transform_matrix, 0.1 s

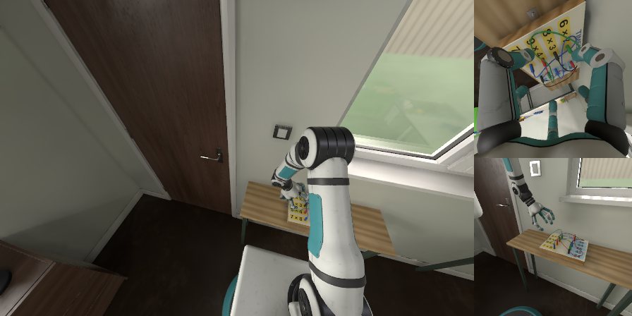R 546 -16 175, 16 -54 -83, 19 -81 56, 102, tips 0 -59 147, 56 -18 147, 35 48 147, -35 48 146, -56 -18 147. Base. Camera 19 208 1016, 65 17 -74, 25 -97 0
matrix: 0.967 0.195 0.163 0.546 0.252 -0.806 -0.535 -0.016 0.027 0.559 -0.829 0.175; gripper: 0.102; thumb: 0.000 -0.059 0.147; index: 0.056 -0.018 0.147; middle: 0.035 0.048 0.147; ring: -0.035 0.048 0.146; little: -0.056 -0.018 0.147
base: 0.000 0.000 0.000

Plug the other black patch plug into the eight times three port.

done
